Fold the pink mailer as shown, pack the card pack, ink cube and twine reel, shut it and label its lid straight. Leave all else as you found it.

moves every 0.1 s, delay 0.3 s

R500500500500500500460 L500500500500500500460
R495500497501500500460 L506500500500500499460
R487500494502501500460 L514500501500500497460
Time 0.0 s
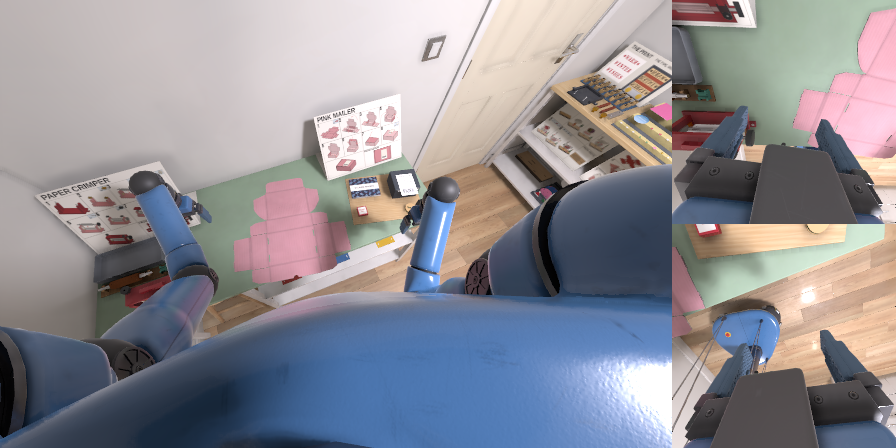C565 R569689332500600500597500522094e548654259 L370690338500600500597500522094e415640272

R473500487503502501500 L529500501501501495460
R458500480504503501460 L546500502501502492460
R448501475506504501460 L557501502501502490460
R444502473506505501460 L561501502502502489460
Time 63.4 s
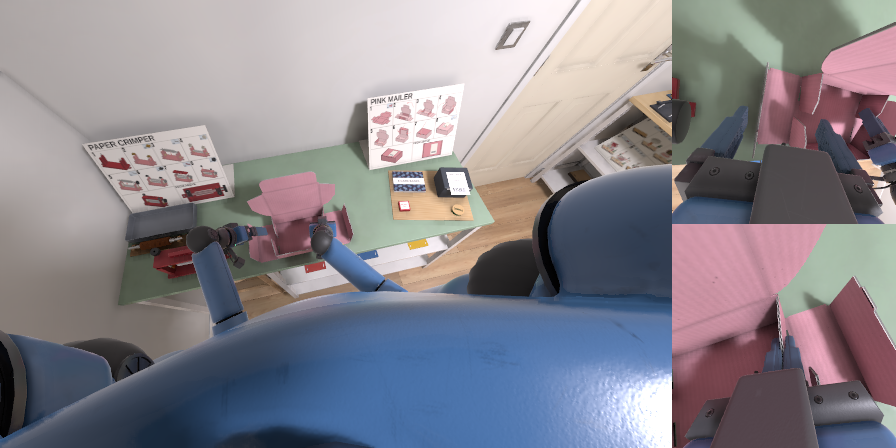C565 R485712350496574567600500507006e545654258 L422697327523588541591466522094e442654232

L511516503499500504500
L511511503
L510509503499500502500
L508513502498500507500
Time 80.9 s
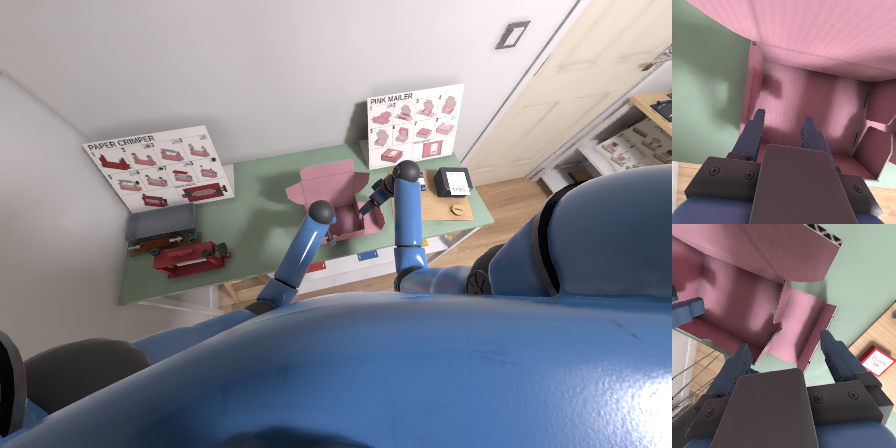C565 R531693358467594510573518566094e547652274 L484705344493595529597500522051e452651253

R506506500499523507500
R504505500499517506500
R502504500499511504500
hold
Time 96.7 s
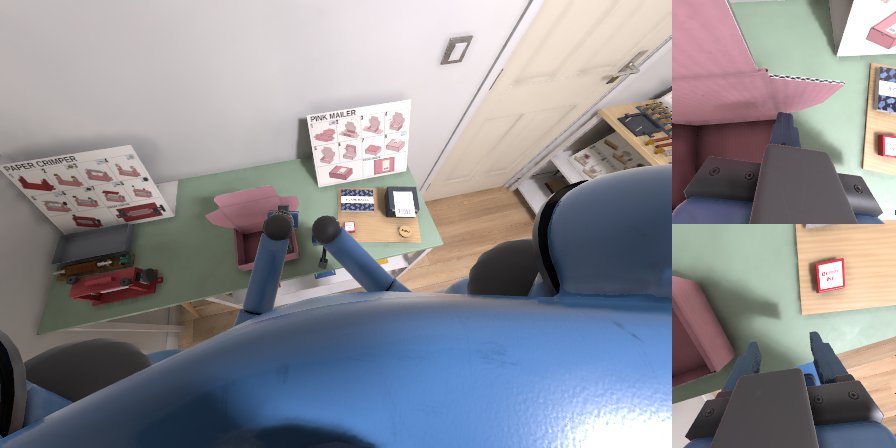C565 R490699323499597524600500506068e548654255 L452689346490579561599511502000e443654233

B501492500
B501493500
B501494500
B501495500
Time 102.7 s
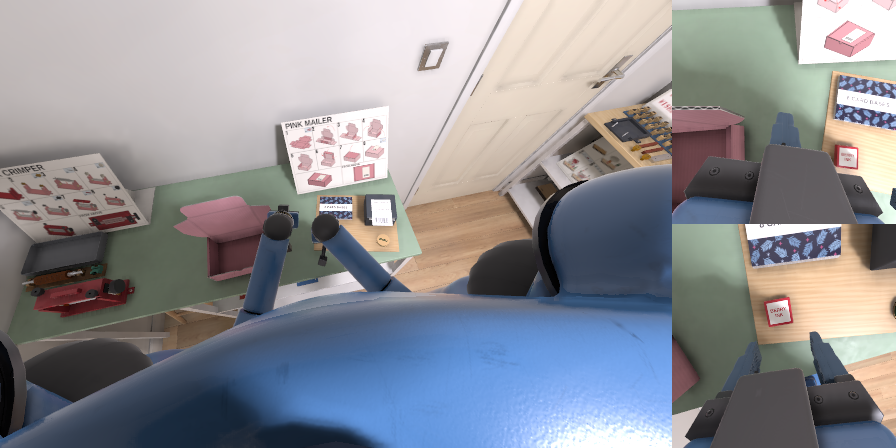C565 R490701327499597524600500506068e547654256 L452689347490579561599511502000e442654233

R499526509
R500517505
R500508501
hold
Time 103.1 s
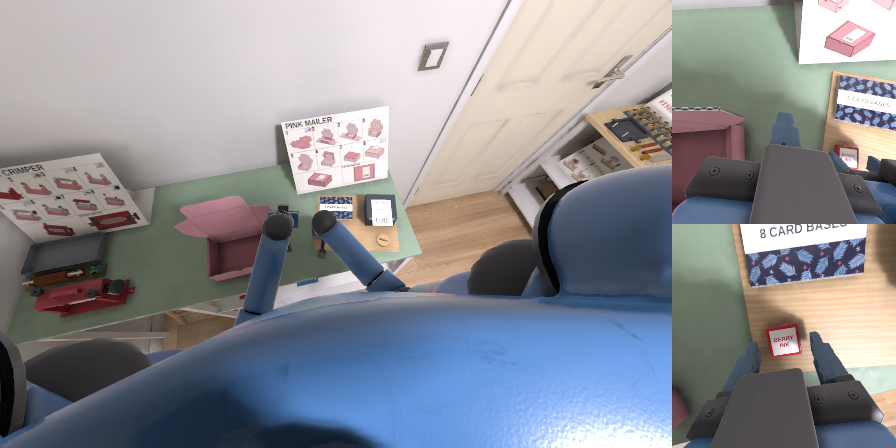C565 R488714335499597524600500506068e542654261 L453689346490579561599511502000e443654233

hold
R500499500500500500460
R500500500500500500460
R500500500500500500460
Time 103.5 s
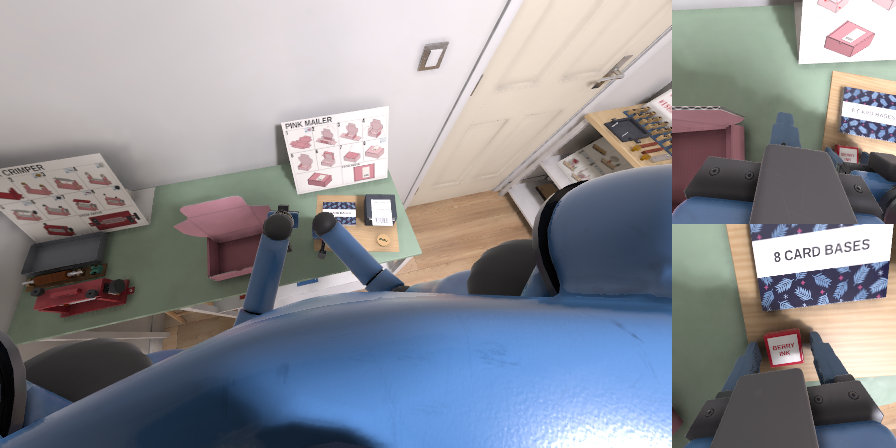C565 R488717336499597524600500506068e541653262 L453689347490579561599511502000e443654233

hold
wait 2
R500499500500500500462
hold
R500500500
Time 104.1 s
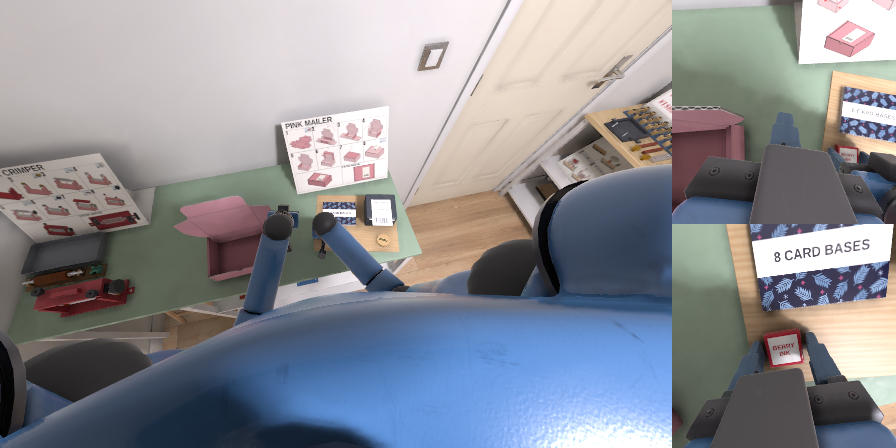C565 R488717336499597524600500506051e541653262 L453689346490579561599511502000e443654233

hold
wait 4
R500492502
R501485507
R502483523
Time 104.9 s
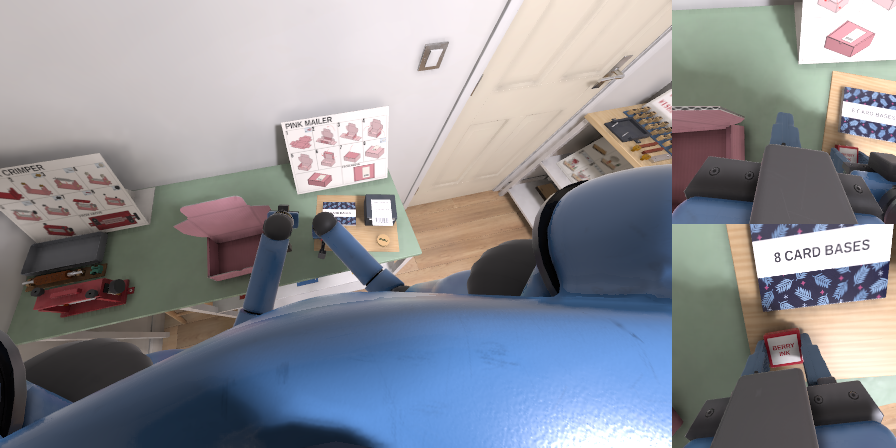C565 R488717336499597524600500506044e541653262 L453689346490579561599511502000e443654233

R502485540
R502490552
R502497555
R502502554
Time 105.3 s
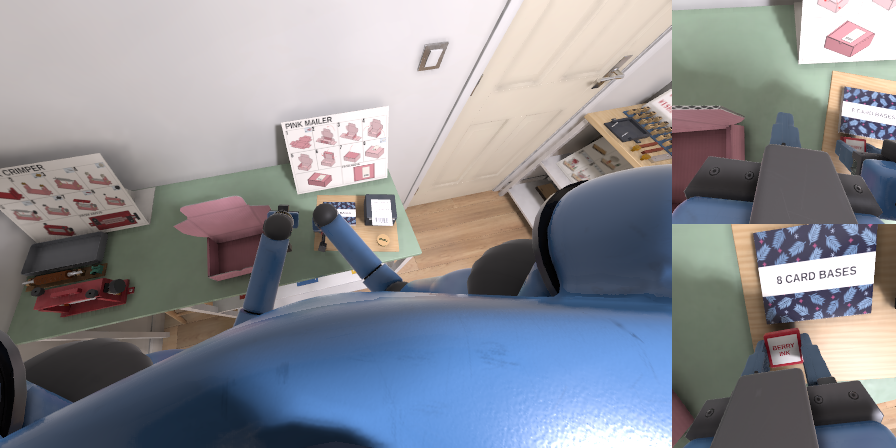C565 R489711344499597524600500506044e540653265 L452689347490579561599511502000e442654234

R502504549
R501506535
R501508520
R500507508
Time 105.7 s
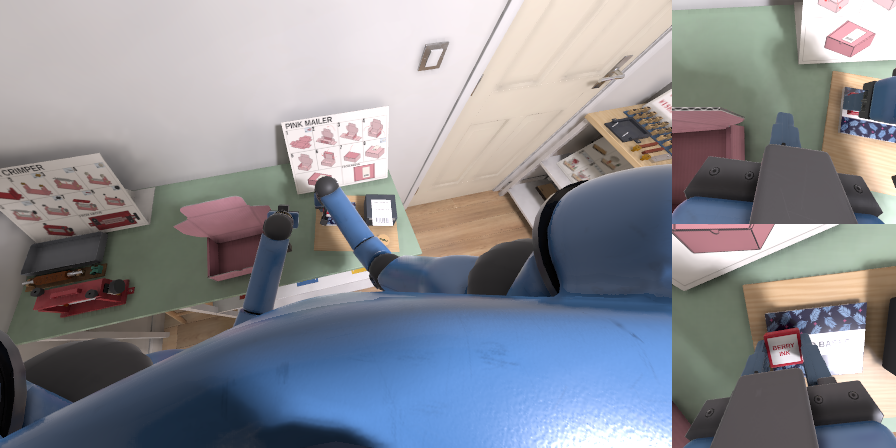C565 R490711367499597523600500506044e531648282 L453689346490579561599511502000e443654233

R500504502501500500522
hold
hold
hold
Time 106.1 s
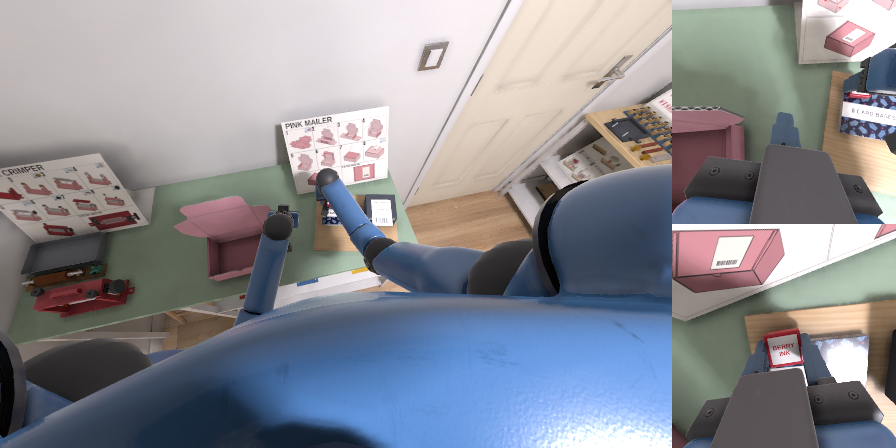C565 R490714375499597524600500506044e528644291 L453689346490579561599511502000e443654233

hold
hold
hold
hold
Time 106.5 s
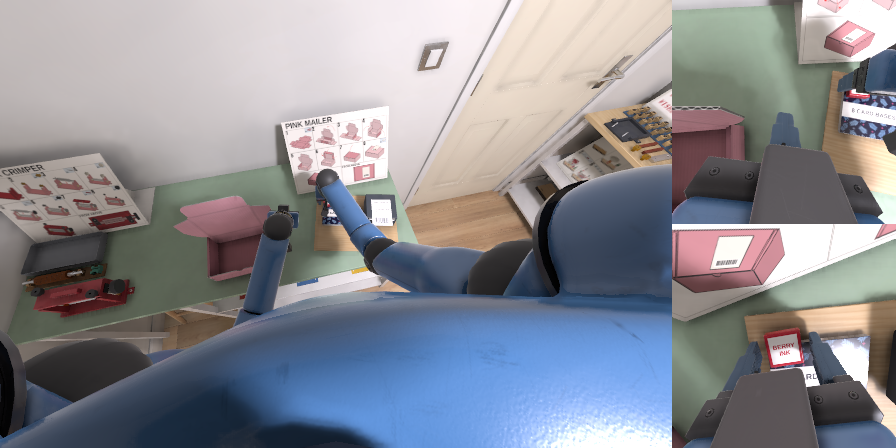C565 R490714375499597524600500506066e528644291 L453689346490579561599511502000e443654233

R500494498 L505497506496500499500
R502488496 L512495513490500498500
R509483494 L522491524483500496500
R518480491 L530489533476500495500
R528478483503501497500 L532488537474501494500
R535478474507502494500 L531489535475501494500
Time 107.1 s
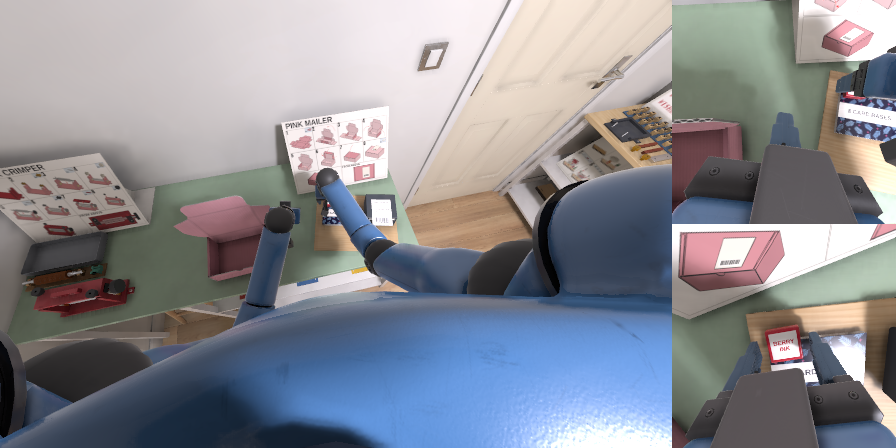C565 R490711374499597525600500506066e529645290 L455688349491583555599510501000e444654240

R539480465508502492500 L525491526482500496500
R542482459508501492508 L517493517492500498500
R544486456505500493500 L509497508498500499500
R545490455500499495500
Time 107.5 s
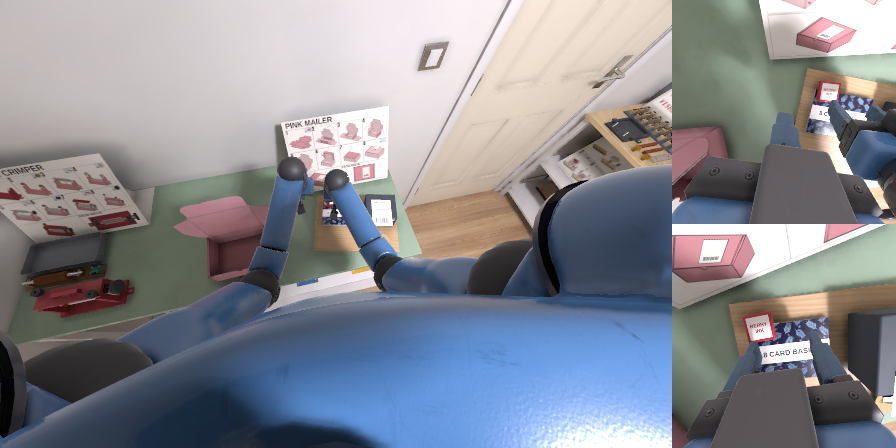C565 R501702366503596529600495504066e536650277 L468684364499598522600502498000e452642274

R546496456495497498500 L500500500500500500500
R546502458490495501500
R545511463485492504500
R543519469482491506500
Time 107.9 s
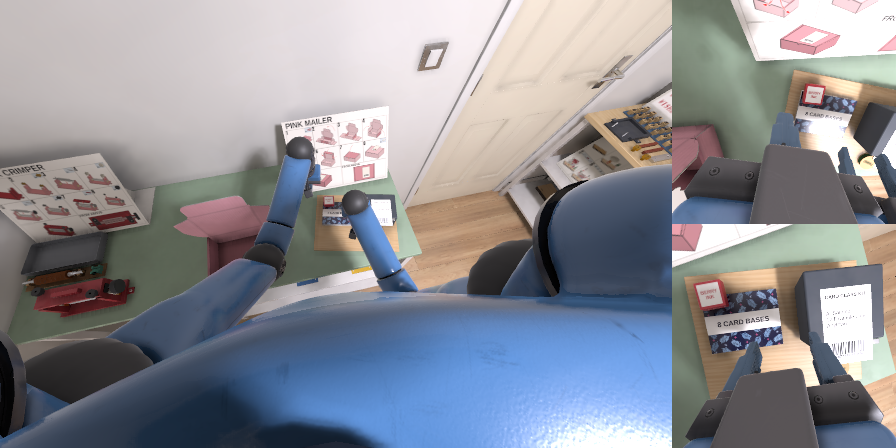C565 R520696349512593536599486504066e547654256 L473682369500599514600500499000e455636285

R531521480485493506500
R518519492489495504500
R508512499493497502500
hold
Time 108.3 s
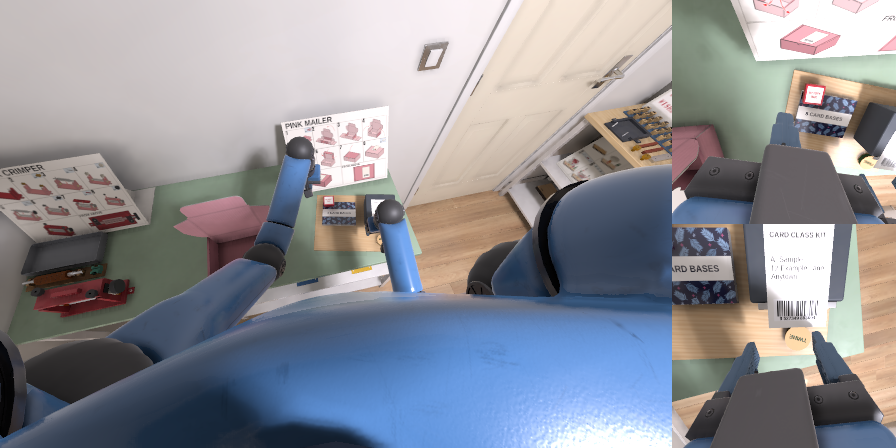C565 R540700332503598518598494517074e549653244 L473682369500599514600500499000e455636284

hold
hold
hold
hold
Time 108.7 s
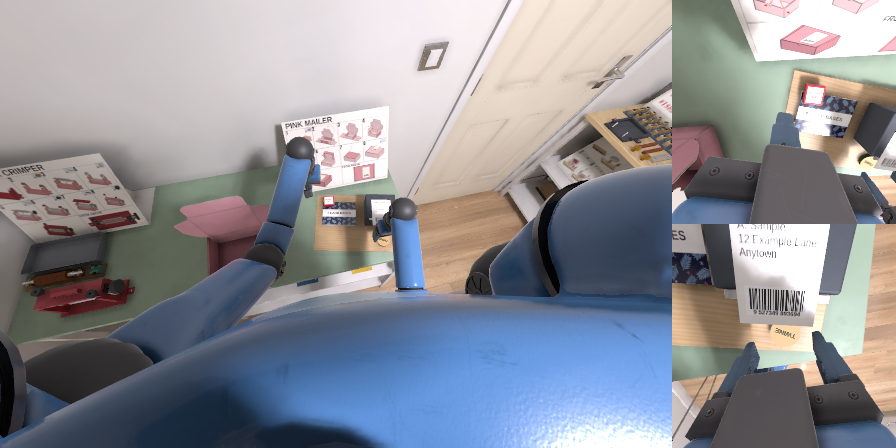C565 R544705330498600507598500522074e548654246 L473682369500599514600500499000e455636284

L505503500502499500540
L510507500504499500540
L518514499506498500540
R500500499 L524520500509497500540
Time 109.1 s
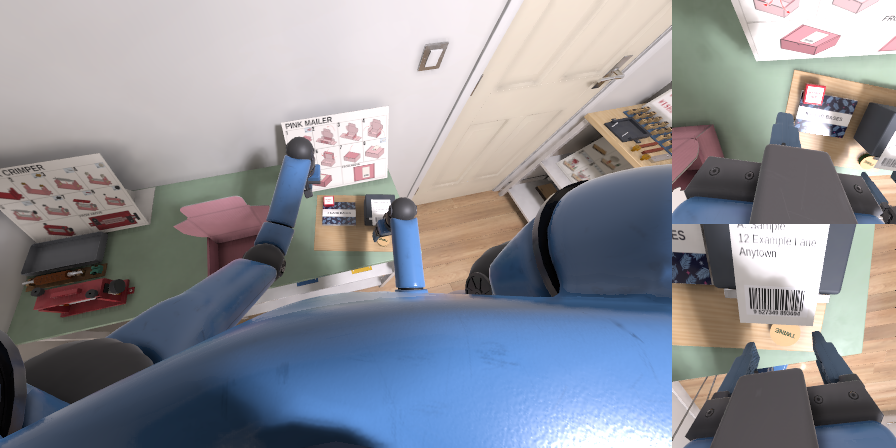C565 R544705330498600507598500522074e547654247 L473682369500599514600500499000e455636284

R501505499 L526526501511496500540
R502512499 L524529503510496500540
R501521501 L520532505506498500540
R500527502 L514534508503499500540
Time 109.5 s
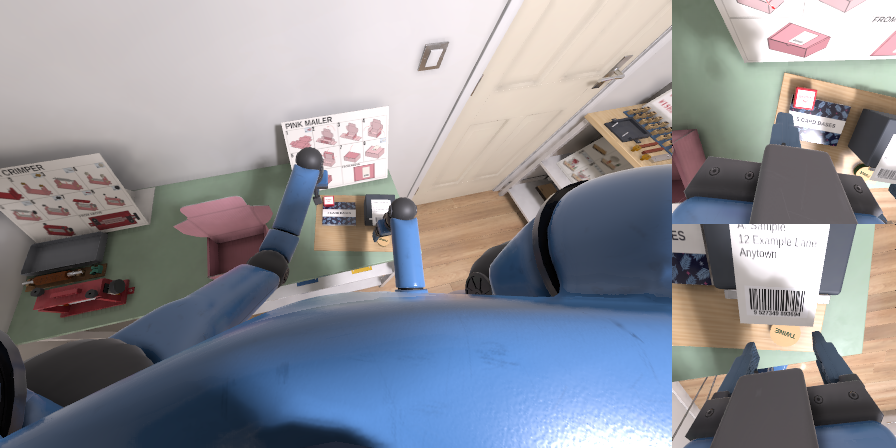C565 R544705330498600507598500522074e548654246 L480688369499597523600500502000e457639280

R500524502 L508535510501500500540
R500516501 L503533511500500500531
R500507500 L501524509
L500514505
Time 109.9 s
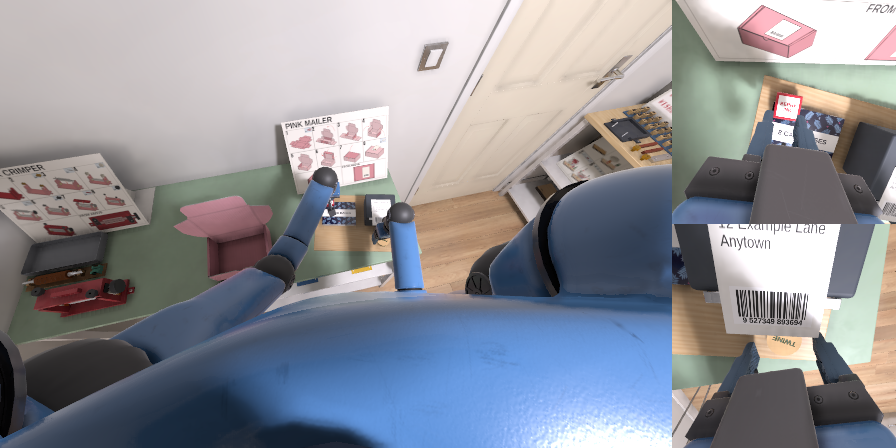C565 R545714331498600507598500522074e547654247 L489702372498595532600500506037e461638279

L499506502
hold
hold
R500500500500500500460 L500500500500500500460
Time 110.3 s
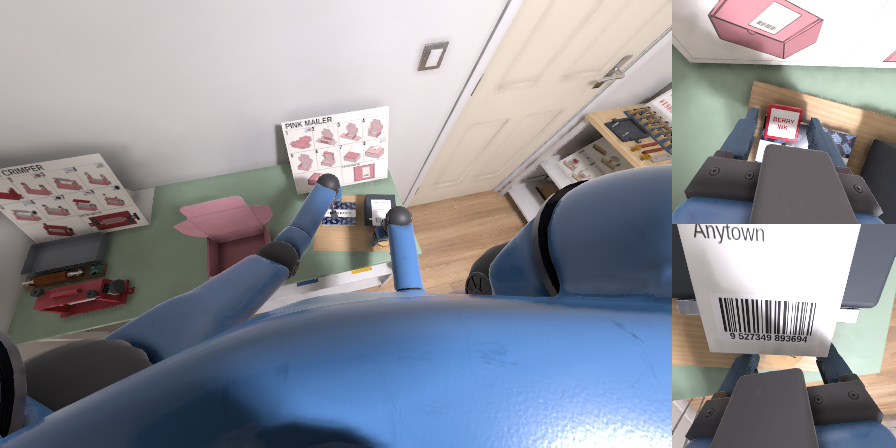C565 R545718331498600507598500522074e547654247 L490714375498595532600500506068e463633285

R500500500500500500460 L500500500500500500460
R500500500500500500460 L500500500500500500460
R500500500500500500460 L500500499500500500462
R500500500500500500465
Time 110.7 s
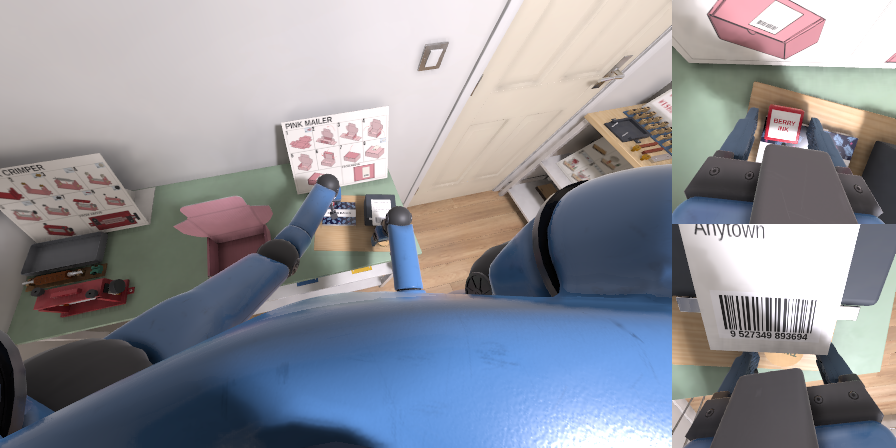C565 R545718331498600507598500522074e547654247 L490714375498595532600500506065e463633286

hold
hold
hold
hold
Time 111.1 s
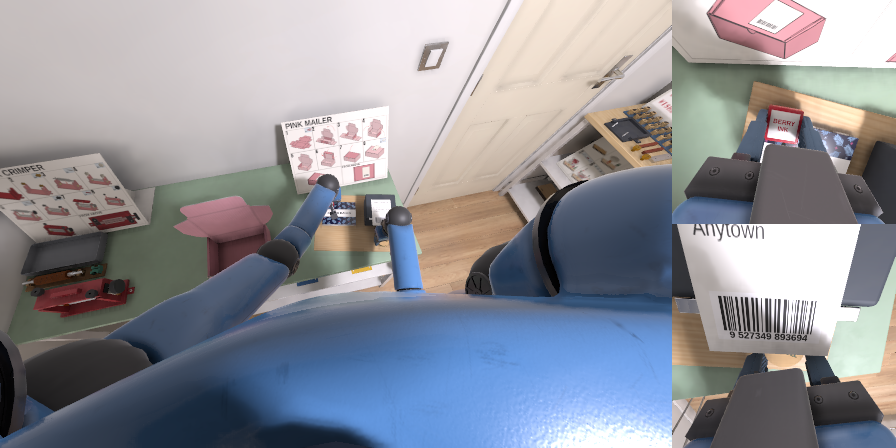C565 R545718331498600507598500522048e547654247 L490714375498595532600500506044e463633286

hold
L501497499
L502495497
L504495491
L506497486
L507501484
L507503487
L504503493
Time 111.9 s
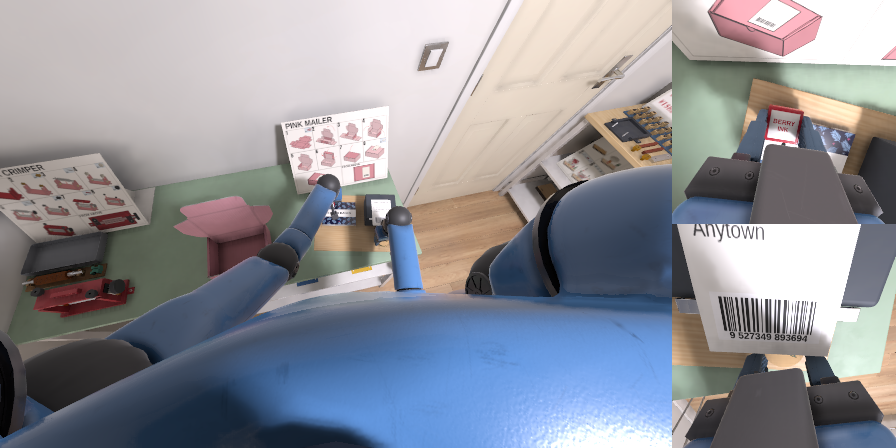C565 R545718331498600507598500522048e547654247 L491712373498595532600500506044e463635283

L500503497500500500522
L500502500
L500501500
hold
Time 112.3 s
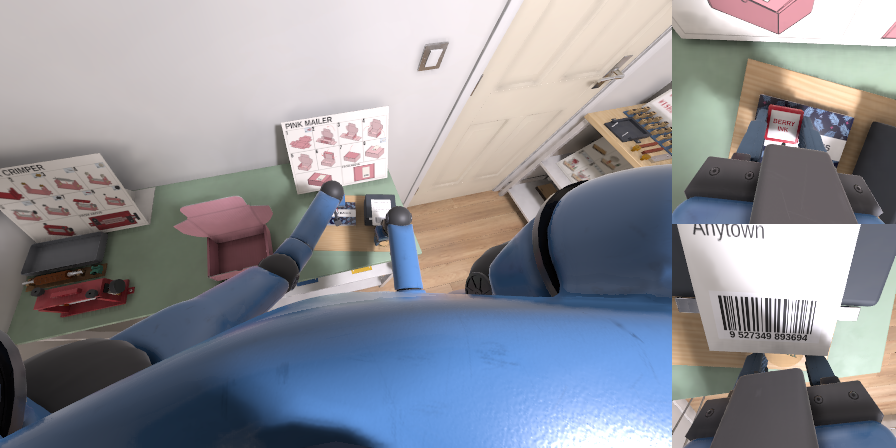C565 R545718331498600507598500522048e547654247 L493713368498595532600500506044e463638279

hold
hold
R500498500
R500492499
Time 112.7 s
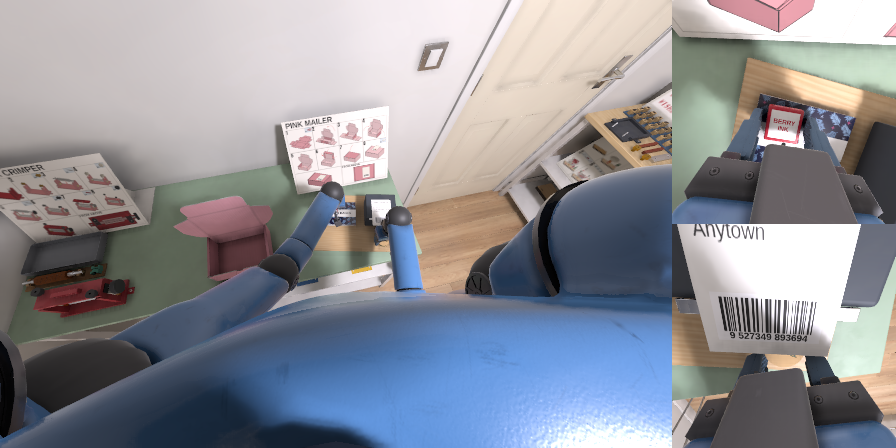C565 R545718331498600507598500522048e547654247 L493714368498595532600500506065e463638278

R500484499
R500472498
R500460498 L500498500
R497454499500501500500 L500494498
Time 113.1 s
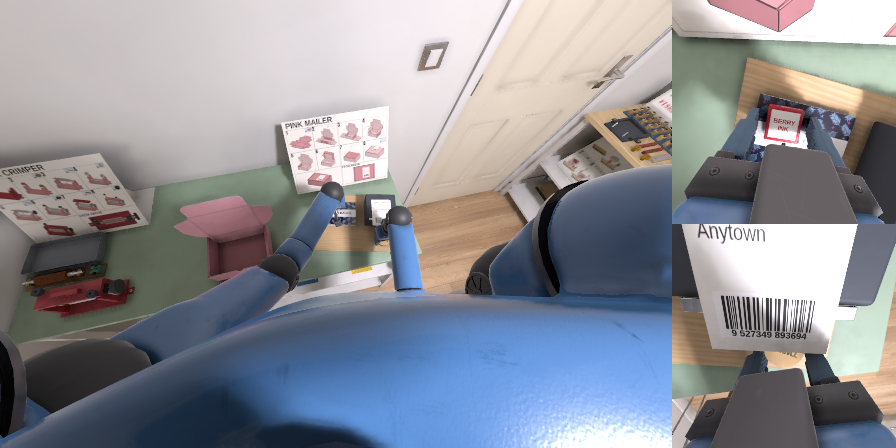C565 R545717331498600507598500522048e547654247 L493714368498595532600500506066e463638278

R492455503 L500488496
R479468513499502500500 L498479493498501500500
R466484522499502500500 L495471491495502500460
R460494527500502500500 L487463491493503499460
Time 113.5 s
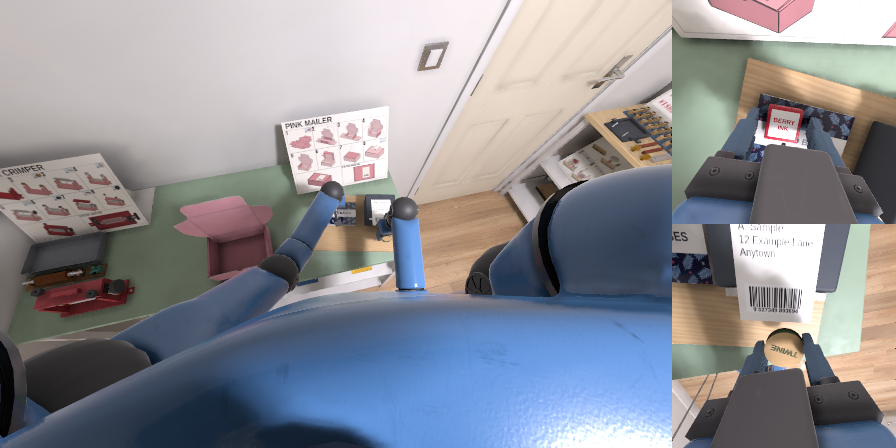C565 R544701330498600507598500521048e547654246 L493713368498595532600500506066e463639278

R459499528500502501500 L478457492492503500460
R459504528500502501500 L470457494491503500500
R460509527500502501500 L468461496491502500460
R465519525500502500500 L474472498493502500460
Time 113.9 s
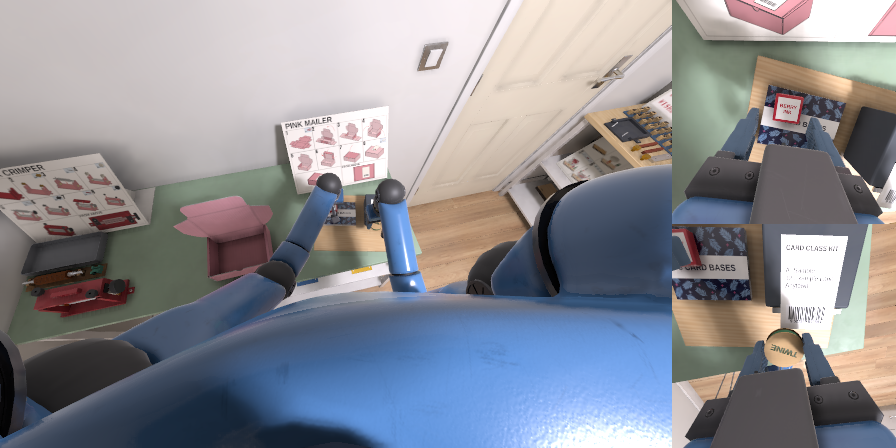C565 R532692338499600507598499518048e547654258 L491700364499596527600500503066e460641275

R470529523501502500500 L482483499496501500469
R479537517501501501500 L491492500
R488539511 L498497500499500501500
R494531506
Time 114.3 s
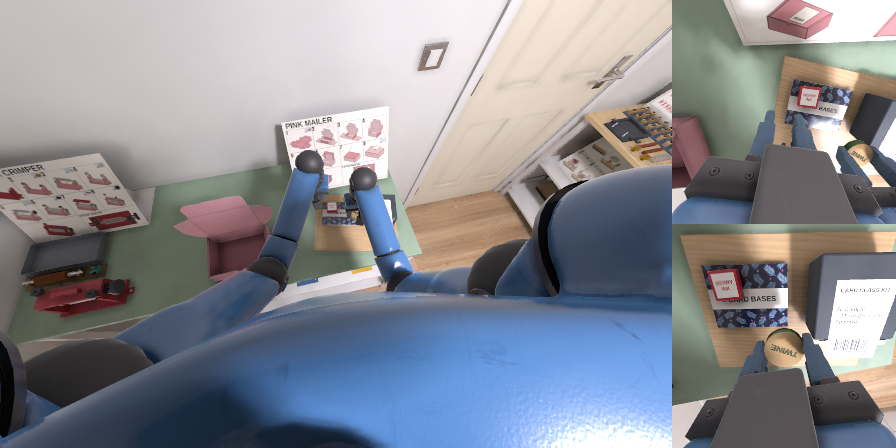C565 R515696350500600506599499515048e542652272 L479684362501599516600499499019e456640277

R498520502
R500511500
R501506500500500500518
hold
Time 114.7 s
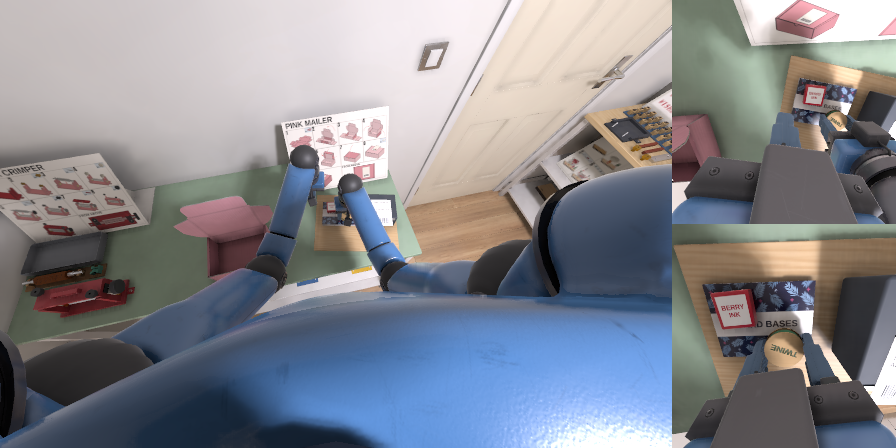C565 R508711355499600506599500514048e538651277 L476682362500599514600500499000e455640278

hold
hold
hold
hold
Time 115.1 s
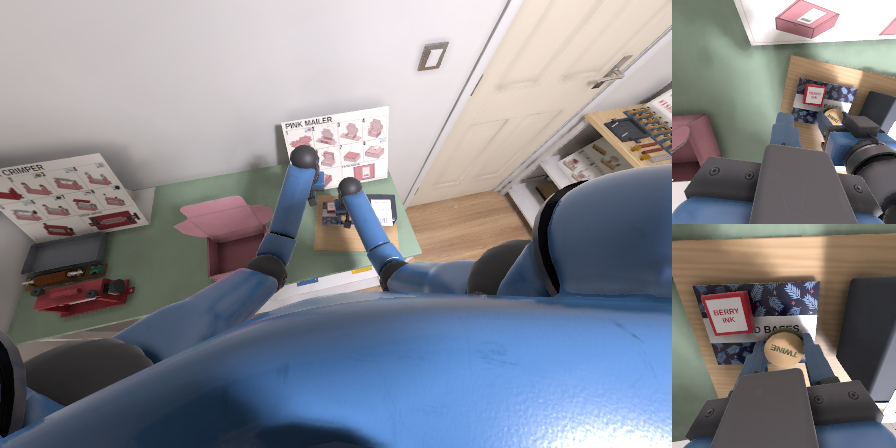C565 R508715356499600506599500514048e538651278 L476682362500599514600500499000e455640278

hold
hold
R500494499 L500505500499500500500
R500486499 L500512499498500500500
R503475500500502500500 L500521499496500500500
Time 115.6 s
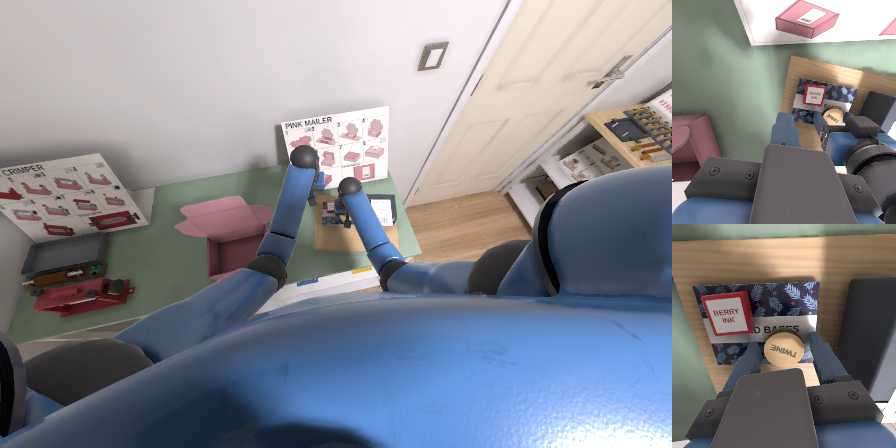C565 R508715356499600506599500514066e538651278 L476682362500599514600500499000e455640278

R509466501500504500460 L500527499495500499500
R524463507500508500460 L500523500
R538466514500510500460 L500515500499500500500
R537479514500508500460 L500506500
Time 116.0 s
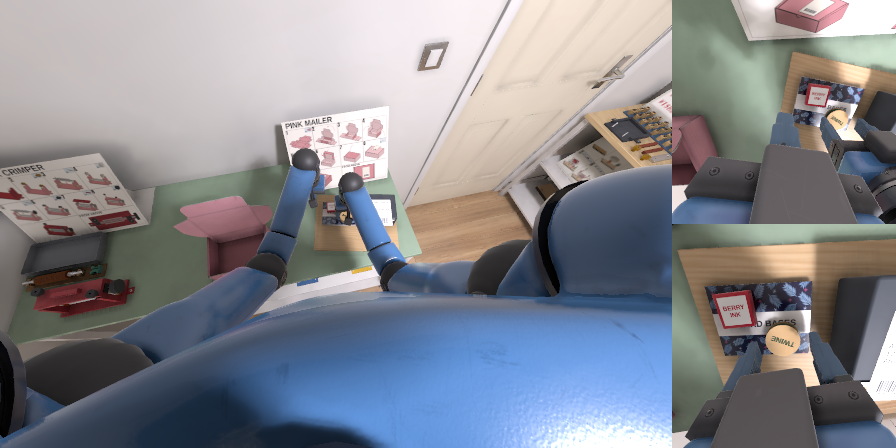C565 R509707356499600507599500512066e539651277 L476689362500600509600500499000e455639279

R528493511500504500460
R515499506500502499468
L500500499
hold
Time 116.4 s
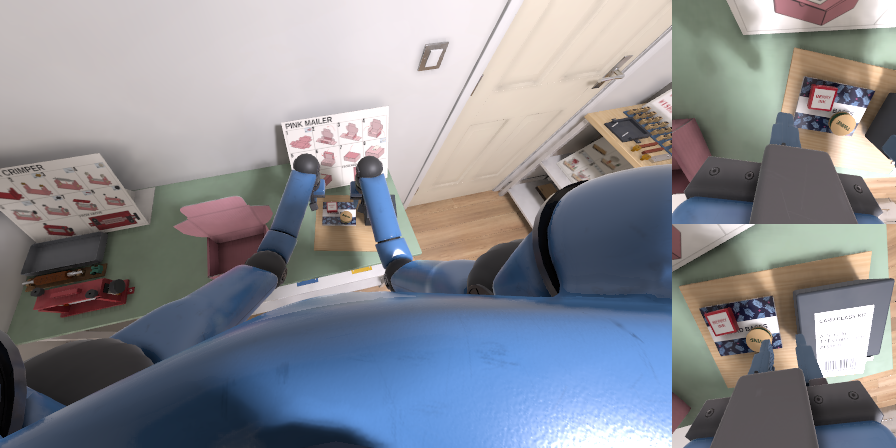C565 R523695361499600507600501500026e541651279 L476695362500600507600500499000e455638280

hold
hold
hold
R495503500501500500500 L505503501501500500500
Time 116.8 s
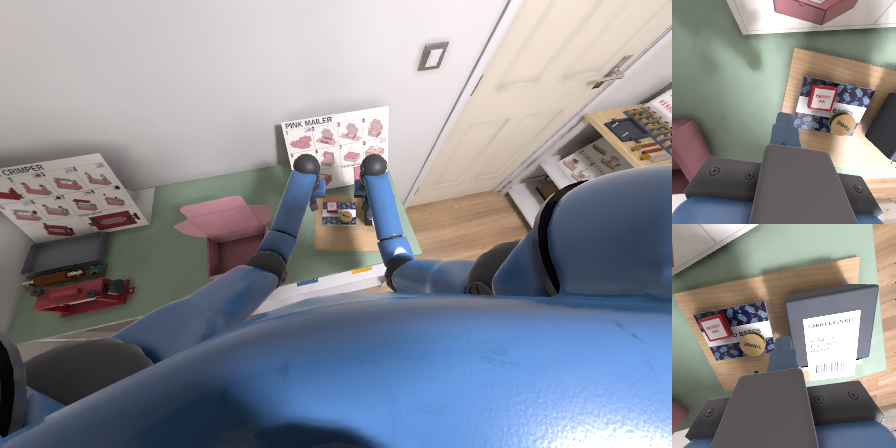C565 R525695362500600507600500499000e542650280 L476695362500600507600500499000e456639280

R491509500502500500500 L509508501502500500500
R492522499503500500500 L508521500503500500500
R496533500504500500500 L504534499504500500500
R499535500 L501536499
